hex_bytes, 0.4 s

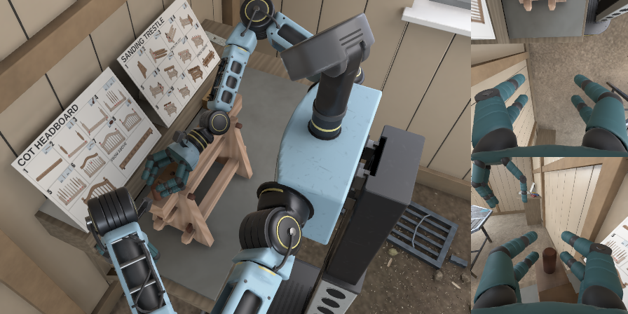R -201 839 553, -65 22 -73, -75 -2 66, 34, tips 19 -25 131, 19 25 131, -19 25 131, -19 -26 131. L -224 807 344, -9 99 5, 89 10 -45, 72, tips 19 44 131, 19 -44 131, -19 -44 131, -19 44 131. Base. Camera 1201, 0 80 60, 100 0 0

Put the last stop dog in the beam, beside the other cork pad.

869AAB4C865C847884B118008008008008008008008008008008008008058057FD800800800595800800800800800800800800800800800800800800800
